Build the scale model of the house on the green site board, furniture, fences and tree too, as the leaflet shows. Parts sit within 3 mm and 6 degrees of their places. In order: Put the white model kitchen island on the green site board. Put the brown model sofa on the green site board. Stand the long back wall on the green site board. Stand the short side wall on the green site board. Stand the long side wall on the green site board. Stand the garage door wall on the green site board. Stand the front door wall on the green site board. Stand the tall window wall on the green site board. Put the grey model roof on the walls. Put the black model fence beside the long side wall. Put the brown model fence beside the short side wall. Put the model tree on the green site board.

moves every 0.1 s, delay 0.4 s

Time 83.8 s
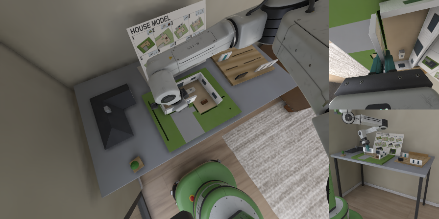C569 R522623300539590519456501590011e569540319 E471569

hold
hold
hold
hold
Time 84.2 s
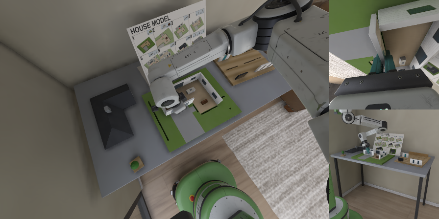C569 R522627301539590519455500589011e569542319 E471569

R500500500
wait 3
R499500500
R498501501501501500500
R499502501
R500503500
R500505499
R500506499
R500506500
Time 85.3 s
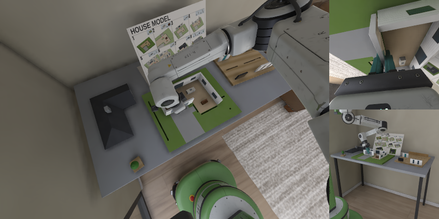C569 R521628301539590520456499590011e568543319 E471569

R500504500
R500502500
hold
hold
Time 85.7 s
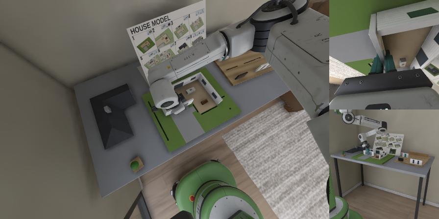C569 R521630301539590520456499590011e568544319 E471569

R500502500500500500510
R500501500
hold
hold
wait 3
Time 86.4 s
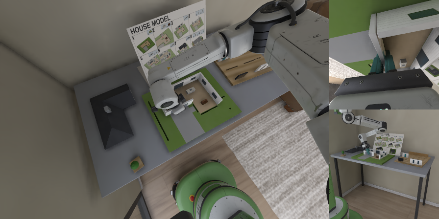C569 R521631301539590519456500590016e568544319 E471569

hold
R500491500
R500481500
R501468501e507483503
R504459504500500500505e512476503
R513461515e522470501
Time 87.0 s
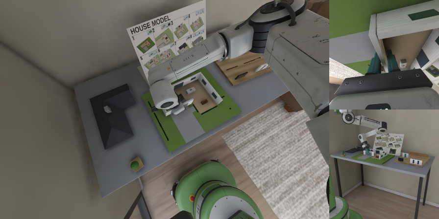C569 R521630301539590520456500590021e568543319 E471569

R522471527500501500500e533471497
R529486536e538476493
R533498541500501500500e540482490
R535504543e538488488
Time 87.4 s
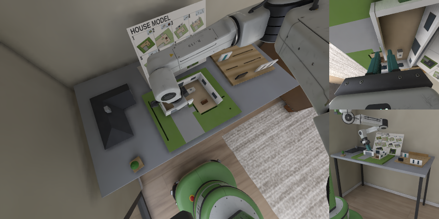C569 R524614304539590520456499590021e574533320 E471569

R536505543500501500500
R535504542
R535504543500501499500
R535505543
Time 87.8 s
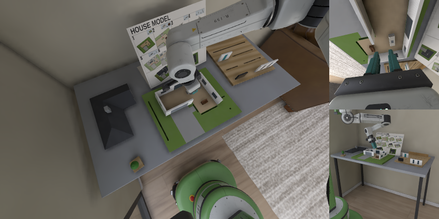C569 R538611320539590519457500590026e590525315 E471569

R535505542500501500500
R535504542
R535504543501501500500e514504492
R535504543501502500500
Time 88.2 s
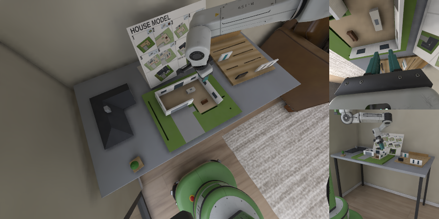C569 R553613339540590518459501591026e600521311 E471569

R535505542
R535505542
R535504542500501500500
R533504542
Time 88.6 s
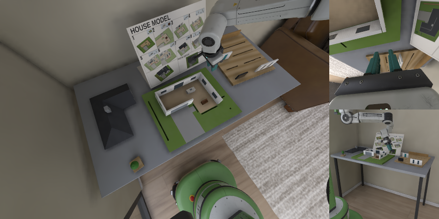C569 R569616357540590517461500592026e605523307 E471569

R530504539
R522503528501501500500
R513501517
R505501507
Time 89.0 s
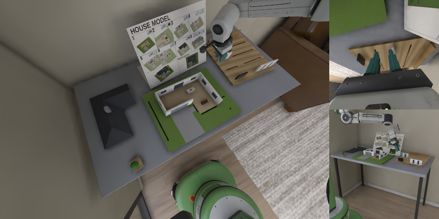C569 R584618375540590516462501593026e605526307 E471569

R501500502
hold
hold
hold
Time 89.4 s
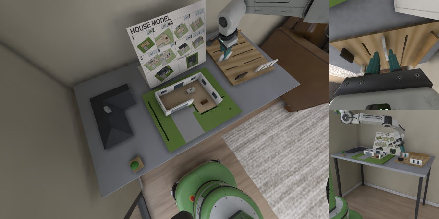C569 R591619383541590516463500593026e603529309 E471569

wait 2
R507509503
R514519507
R517524508
R515523507
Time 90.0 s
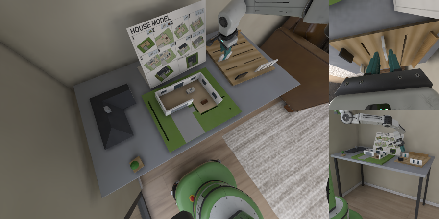C569 R591619383541590516463500593026e603529309 E471569

R512518505
R509512504
R505506502
hold
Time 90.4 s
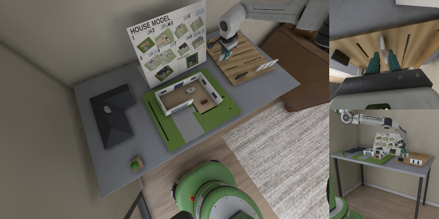C569 R597626386541590516463500593026e600536309 E471569

hold
R500499500500500500474
hold
hold
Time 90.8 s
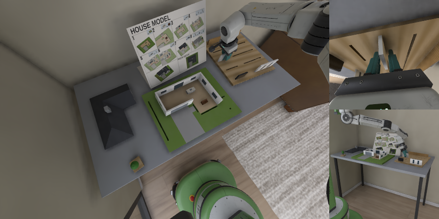C569 R600631387541590516463500593026e599539309 E471569

hold
hold
hold
hold
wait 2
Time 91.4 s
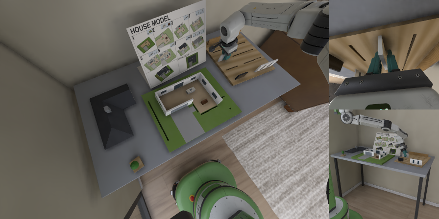C569 R600631387541590516463500593012e599539309 E471569

hold
R500492500
R500482499
R499468499500499500500
R497460496500497500500
R491460487500493500500
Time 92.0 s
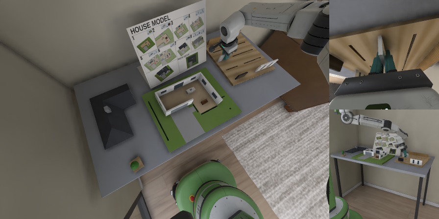C569 R600631387541590516463500593011e600538309 E471569

R485469477500488500500
R481482471499484500500e525479484
R479493469499482500500
R478500468499481500500
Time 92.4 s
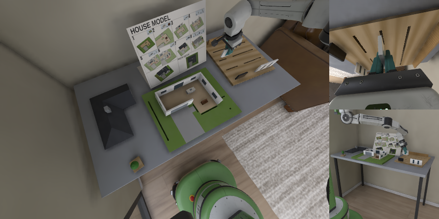C569 R599617386540590518460500591011e606526306 E471569

R478501468500481500500
R478502468500481501500
R478501468499481501500
R478502467499482500500
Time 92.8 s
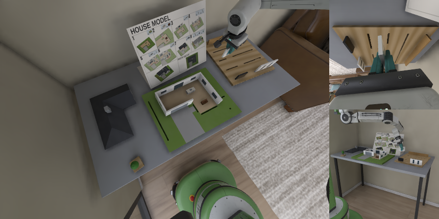C569 R590611374535590527439500579011e615519300 E471569

R478501467500482500500
R478501468500481500500e507496492
R478501468500481500500e506497493
R477501467500482500500e504497495
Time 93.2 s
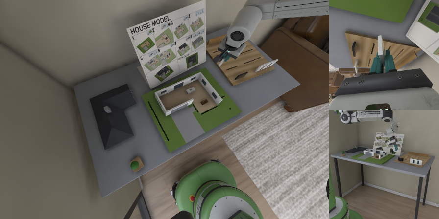C569 R581611360526590535419500559011e620514295 E471569

R478501467499482500500e503496496
R478502467499481500500
R478501467500481501500
R477501466500482500500
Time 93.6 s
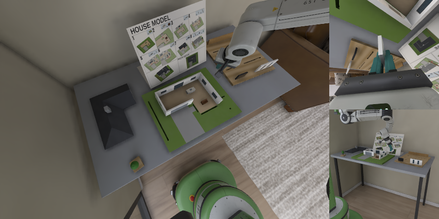C569 R571612346515590541406500534011e623512291 E471569

R477501466500482500500
R477501467500481500500
R478501467500481500500
R478501466499482500500
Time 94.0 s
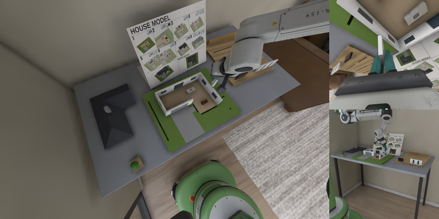C569 R561612332503590544400500507011e624511290 E471569

R478502466499482500500
R478508468500483500500
R480515471500485500500e494525508
R486524481500490500500e500535503
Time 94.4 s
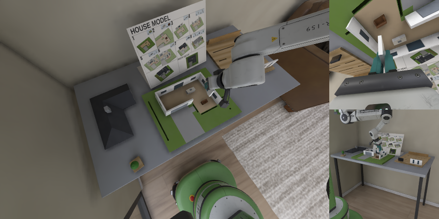C569 R551613318491590543402500479011e623511292 E471569

R492530491e507544494
R496526497e506538492
R498516499
R500507500
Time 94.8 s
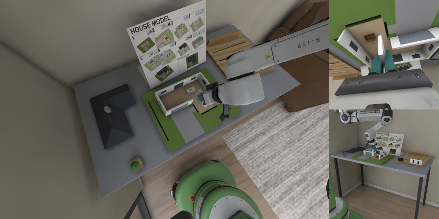C569 R542618305482590539410500457011e621521295 E471569

hold
hold
hold
hold
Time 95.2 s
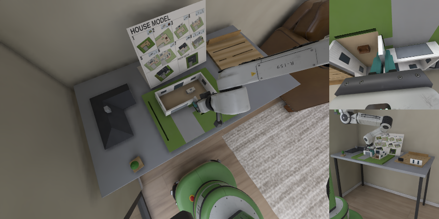C569 R540627304481590539410500455011e622532293 E471569

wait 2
R499500500
R499501500
R499503500500501501500
R500504500
R500505500500500500500
R500506500
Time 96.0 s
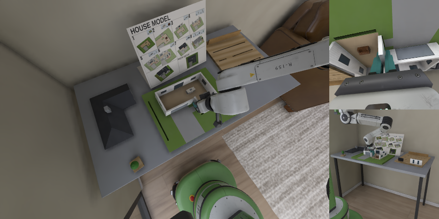C569 R540627304481590539410500455011e622532293 E471569

R500506500
R500504500
hold
R500502500
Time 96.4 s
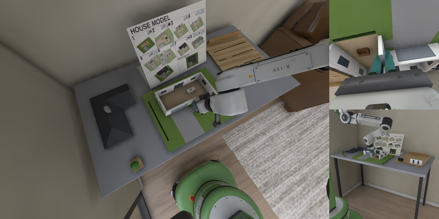C569 R540629304481590539410500456011e622534293 E471569

hold
hold
R500502500500500500510
R500501500
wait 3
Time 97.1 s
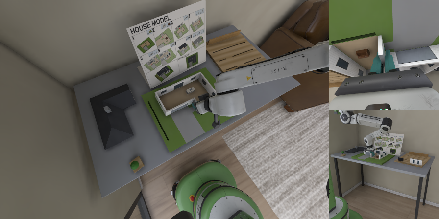C569 R540630304481590539410500456011e622534292 E471569

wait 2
R500492500
R500482500
R500469500
R501459501500501500505
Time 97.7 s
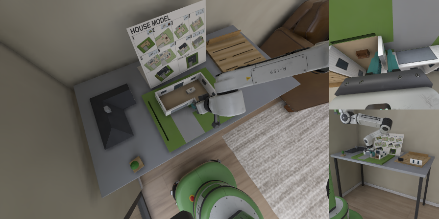C569 R540631304481590539410500456021e622535292 E471569

R509456505500504500500
R518461511500508500500e514459484
R530475518500513500500
R539490523500516500500
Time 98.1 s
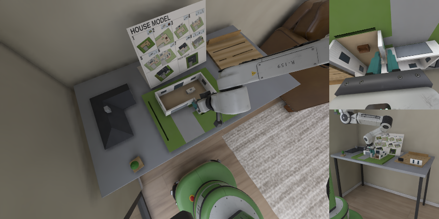C569 R540621304481590539410500456021e622524293 E471569

R543500526500518500500
R543504526500519500500
R544506525500519500500
R544505525500519500500
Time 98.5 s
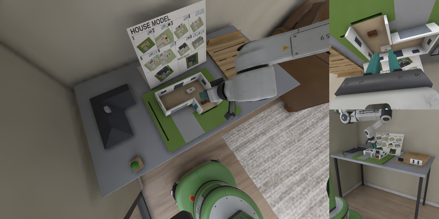C569 R550608310487590541405500470026e629510284 E471569

R543505525500519500500
R543505526500519500500
R544505525500518500500e507504488
R544504524500518500500
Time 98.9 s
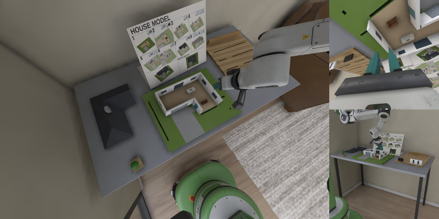C569 R569609320499590543400500497026e634507275 E471569

R543505524501519499500
R543505525501519499500
R543505524500519500500
R543504524500519500500
